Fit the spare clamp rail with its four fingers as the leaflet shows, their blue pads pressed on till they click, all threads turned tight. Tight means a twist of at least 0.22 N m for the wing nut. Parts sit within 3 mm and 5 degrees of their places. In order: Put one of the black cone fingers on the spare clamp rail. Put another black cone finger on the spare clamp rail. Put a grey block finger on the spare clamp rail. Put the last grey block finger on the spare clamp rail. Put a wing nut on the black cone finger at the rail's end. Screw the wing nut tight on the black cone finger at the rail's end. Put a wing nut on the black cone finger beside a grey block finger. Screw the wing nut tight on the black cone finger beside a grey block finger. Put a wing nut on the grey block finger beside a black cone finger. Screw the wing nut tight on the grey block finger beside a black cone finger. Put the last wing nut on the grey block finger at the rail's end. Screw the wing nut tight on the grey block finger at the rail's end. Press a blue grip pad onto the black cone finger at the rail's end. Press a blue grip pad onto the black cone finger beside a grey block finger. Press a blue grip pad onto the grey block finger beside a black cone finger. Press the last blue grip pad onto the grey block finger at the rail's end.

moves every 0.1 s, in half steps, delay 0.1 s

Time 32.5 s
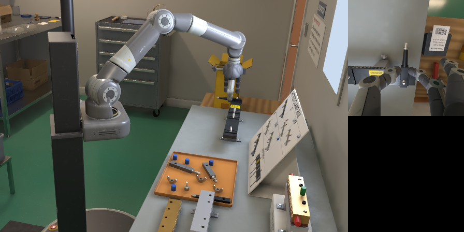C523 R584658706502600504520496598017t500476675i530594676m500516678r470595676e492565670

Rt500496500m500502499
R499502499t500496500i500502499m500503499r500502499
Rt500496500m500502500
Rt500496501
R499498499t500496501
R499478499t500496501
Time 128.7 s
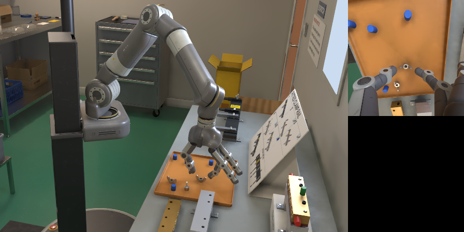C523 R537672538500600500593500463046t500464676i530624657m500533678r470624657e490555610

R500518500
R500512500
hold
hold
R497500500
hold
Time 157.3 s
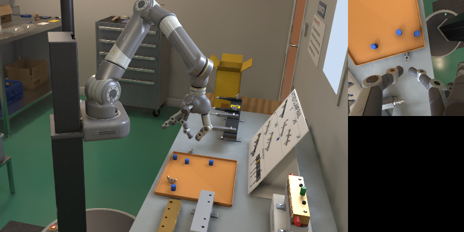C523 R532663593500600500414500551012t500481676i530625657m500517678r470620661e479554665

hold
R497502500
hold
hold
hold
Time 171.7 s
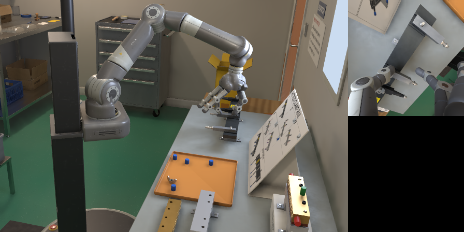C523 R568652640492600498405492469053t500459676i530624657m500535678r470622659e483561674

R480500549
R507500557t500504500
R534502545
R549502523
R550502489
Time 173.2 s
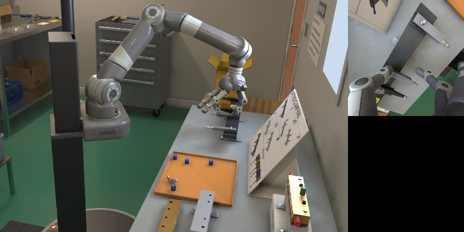C523 R570653640492600497405492469058t500454677i530624657m500535678r470622659e484562674

R489500502t500513498
Rt500514498
Rt500516498
Rt500518497
Rt500519497
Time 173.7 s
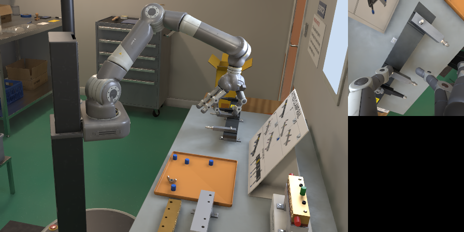C523 R570653640492600497405492470058t500455677i530624657m500535678r470622659e484562674

R489500502t500520496
R483500505t500521496
R481500506t500522496
Rt500523495
Rt500524495
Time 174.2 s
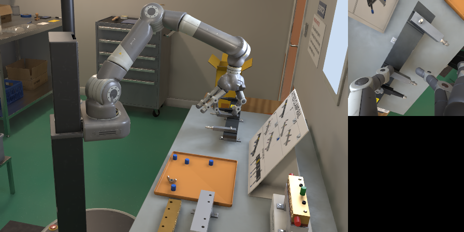C523 R570653640493600497405492470056t500456677i530624657m500535678r470622659e483561674

Rt500524495
Rt500525494
Rt500525494
Rt500526494
R481500506t500526494
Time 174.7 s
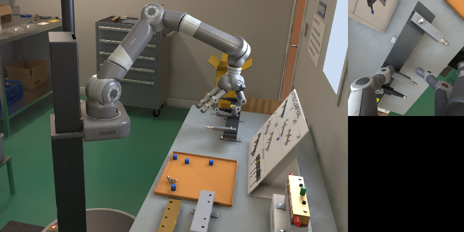C523 R570653640493600497405492471053t500459676i530624657m500535678r470622659e483562675

R478500509t500526493
Rt500526493
hold
Rt500526493
hold
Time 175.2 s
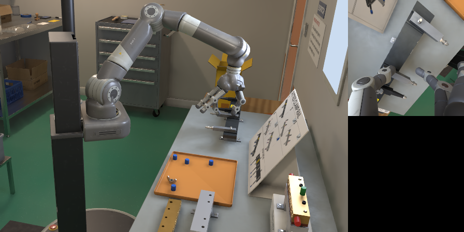C523 R570653640493600497405492471051t500461676i530624657m500535678r470622659e483561675

Rt500526493
hold
Rt500525492
Rt500521493
Rt500494502
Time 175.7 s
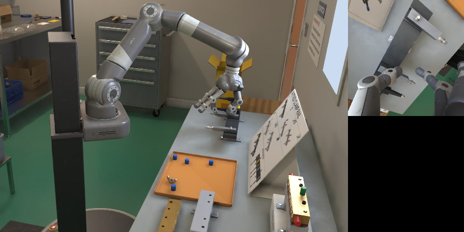C523 R567653641492600497405491470028t500484670i530624657m500535678r470622659e482561675

R500500500t500481506
Rt500480506
R499498499t500486503
R501500501t500486502
Rt500485502
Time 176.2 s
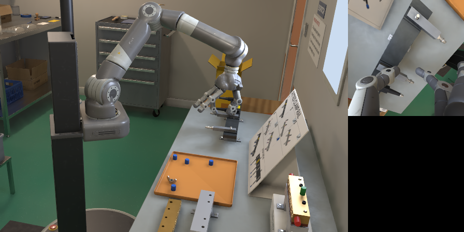C523 R567653641492600497405491469040t500472674i530624657m500535678r470622659e482561675

Rt500483503
R507500502t500482503
R517498495t500480503
R529496487t500479503
R526484490t500478503
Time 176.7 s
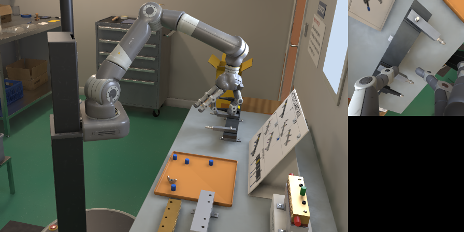C523 R569652639492600497405491469045t500468675i530624657m500535678r470622659e484561674

R510470496501500499500m500499500
R487462480500502494500t500502500
R473466457499504490500t500511499
R461482438498510483500t500512499
R450494423498518474500
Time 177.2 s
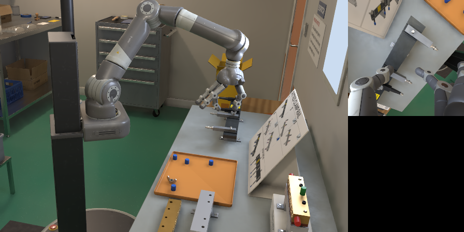C523 R566645630499600497404499473052t500460677i530624657m500535678r470622659e477555670

R445500418498520472500
R448506415498520472500
R448512415498522474500
R445514412498522477500
R443514410498522480500
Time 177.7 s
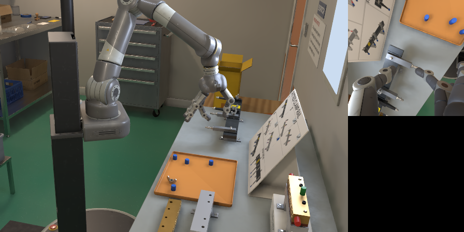C523 R552647607524597494403524492048t500463676i530624657m500534678r470622659e459545662

R445514412499522487500
R448514412499522496500
R449514411497524500500
R449514413496524504500
R449514413497524508500e532504481
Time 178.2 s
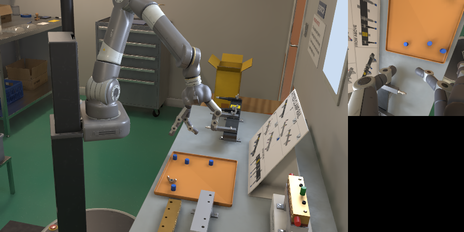C523 R538651582527595487405529513048t500463676i530624657m500535678r470622659e459543657

R452514414497524514500
R455512416495524518500
R457514422494526522500
R457514425492526524500
R457514422492526524500
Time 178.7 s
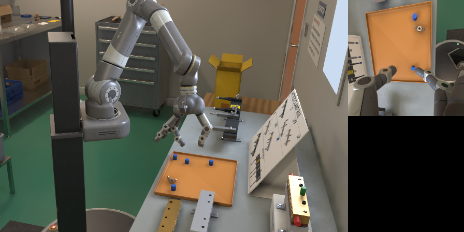C523 R526655559506598479407513535048t500463676i530624657m500534678r470622659e478549653

R457514422492526524500
R459514424492524521500
R459516426492522518500
R462514437494516511500
R470512451496508504500e525512468
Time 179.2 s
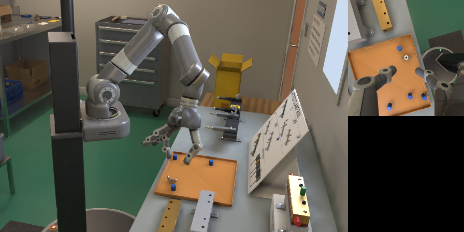C523 R515659538483595474416500554048t500463676i530624657m500534678r470622659e499561645

R481516471e512504478
R492520488e507506490
R499514499e504506499
R499504499e501502501
Re501500501
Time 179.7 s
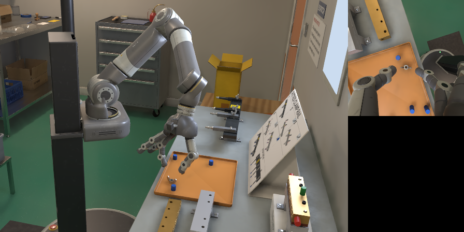C523 R512663534483595473416500554048t500463676i530624657m500534678r470622659e501562642

hold
hold
hold
R497500500
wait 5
R497502500
hold
hold
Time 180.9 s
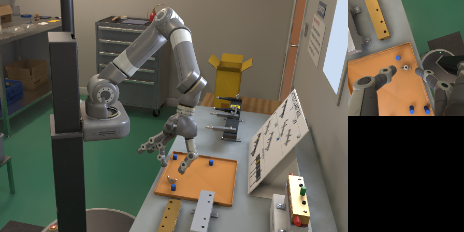C523 R512663534483595473416500554048t500463676i530624657m500535678r470622659e501562642

hold
R499512499
R497526500
R497532500499500501500
R497534500
R497532500
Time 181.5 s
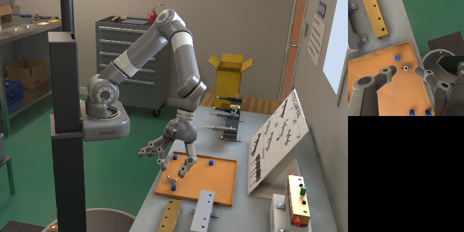C523 R512669534482595473416500554048t500463676i530624657m500534678r470622659e504565641

R497526500
R500518500
R500512500
hold
hold
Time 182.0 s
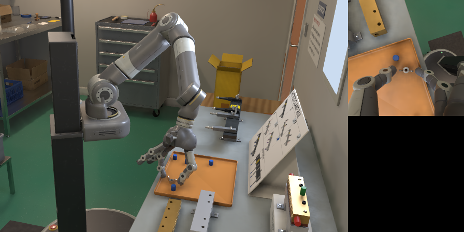C523 R512675534482594473416500554048t500463676i530624657m500535678r470622659e506567640

R497500500
hold
Rt500505500m500496500r500502498
Rt500506500m500495500
Rt500506500m500495500
Rt500506500m500495500r500503497
Rt500506500m500495500
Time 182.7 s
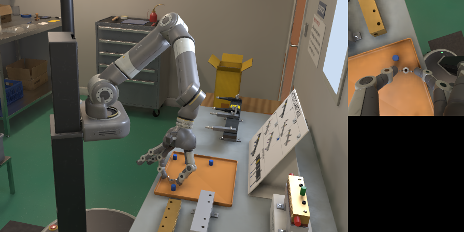C523 R512675534482595473416500554038t500468676i530624657m500530678r470621660e506566640

Rt500505498m500494498r500503497
Rt500513495i500495504m500479492r500500499
Rt500522491i500493506m500465485r500497503
Rt500525490i500492506m500462483r500494505
Ri500492506m500462483r500494505
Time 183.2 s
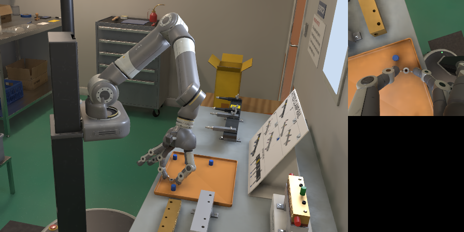C523 R512675534482595473416500554033t500472675i530619661m500528677r470617663e506566640

Ri500492506r500493505
Ri500492505
Ri500492505r500496503
R499496499i500492505r500495503
R500478500i500492505r500496502
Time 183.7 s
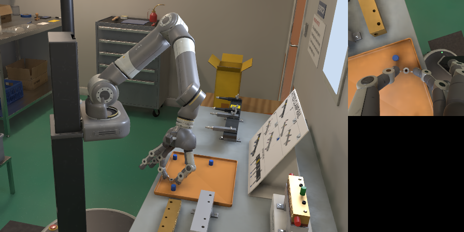C523 R512675534482595473416500554032t500472675i530607670m500527677r470609669e506566640

R503460506501498499500i500492504r500498501
R513454523503492494500i500492504r500497502
R524456538502484490500i500494503r500495503e444454528
R531464545500474486500r500496502
R532472549502468484500
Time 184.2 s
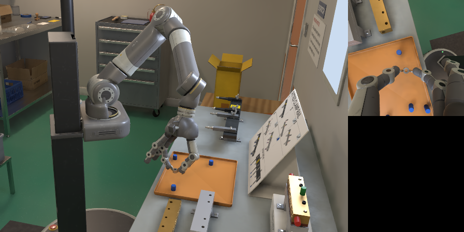C523 R516664540490596472411504546032t500472675i530596676m500527677r470603673e493556646

R532478549503468486500r500499500
R534482548503468486500r500497501
R534484548503466486500
R534484551503466486500r500496502
R535484552503466486500r500496502
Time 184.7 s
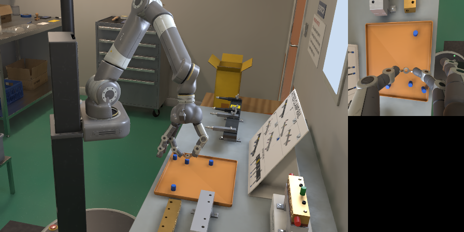C523 R527658554512596475403517516032t500472675i530595676m500527677r470598675e472544647

R538484552505466487500
R541484555503464492500
R543484558502464496500e455486482
R546482564497466500500e475494496
R547482565493466507500e495502518
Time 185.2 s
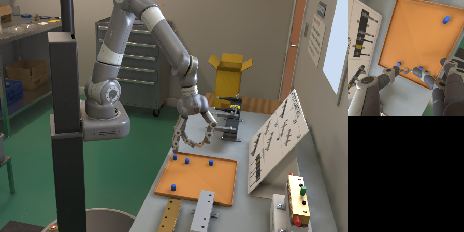C523 R539654570526595483404524483032t500472675i530595676m500527677r470595676e458539643

R552482567488466511500
R552482567488468511500
R549482567488468511500
R547482565487468509500
R550484565487468509500
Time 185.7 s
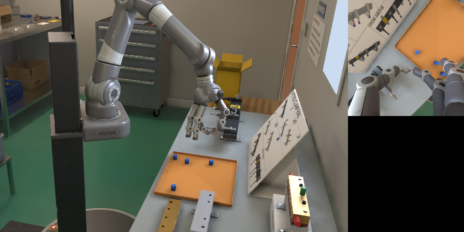C523 R553649589522595480413510452032t500472675i530595676m500527677r470595676e462543653

R549484567488468508500
R547484565491468505500
R545486562494470503500
R537490551496478501500
R527496535500488500500
